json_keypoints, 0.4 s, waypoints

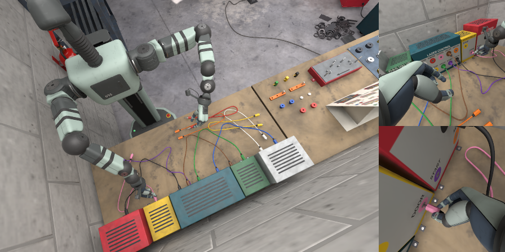R 637 -63 64, 58 56 -59, -1 -72 -69, 3, tips 13 29 104, 13 51 105, 5 37 53, -8 36 47. L 415 291 251, -5 -59 -81, -100 8 0, 12, tips 12 -22 104, 13 -57 105, 6 -36 62, -8 -34 55. Base. Camera 732 197 1092, -35 8 -93, 41 91 -8
{"right": {"points": [568.1, -130.5, 135.3, 637.5, -54.8, 72.2, 637.3, -71.1, 56.4], "thumb": [12.8, 28.8, 103.8], "index": [13.1, 50.8, 105.0], "middle": [5.5, 37.3, 53.3], "ring": [-8.2, 36.1, 46.9]}, "left": {"points": [420.4, 361.9, 348.5, 398.8, 292.8, 251.4, 430.9, 290.1, 251.6], "thumb": [12.2, -21.8, 104.4], "index": [12.7, -56.9, 105.3], "middle": [5.6, -36.4, 61.8], "ring": [-8.2, -33.8, 55.1]}, "base": [0.0, 0.0, 0.000]}

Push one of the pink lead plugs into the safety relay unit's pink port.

{"right": {"points": [574.9, -129.7, 135.6, 644.4, -55.0, 71.6, 644.1, -69.4, 57.7], "thumb": [15.5, 53.4, 92.2], "index": [17.9, 26.3, 92.7], "middle": [5.4, 37.3, 53.1], "ring": [-8.2, 36.1, 46.8]}, "left": {"points": [420.2, 362.0, 348.6, 398.5, 292.9, 251.5, 430.8, 290.2, 251.6], "thumb": [12.0, -21.5, 104.4], "index": [12.6, -56.6, 105.3], "middle": [5.6, -36.5, 62.0], "ring": [-8.4, -34.3, 54.7]}, "base": [0.1, 0.0, 0.000]}
